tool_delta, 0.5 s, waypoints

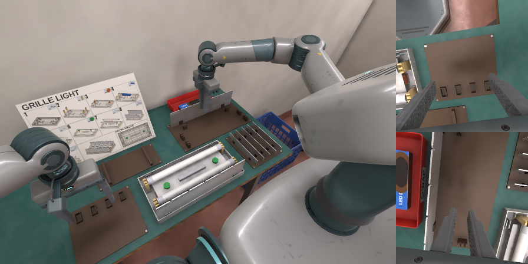R 48 610 715, 0 100 -1, 53 -1 -85, 22. L -278 569 231, 0 100 0, -85 0 -53, 100. Base. Camera 734, 2 73 68, 100 -3 0

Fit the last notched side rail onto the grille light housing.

R544430503501500500500 L500500500 B500500500
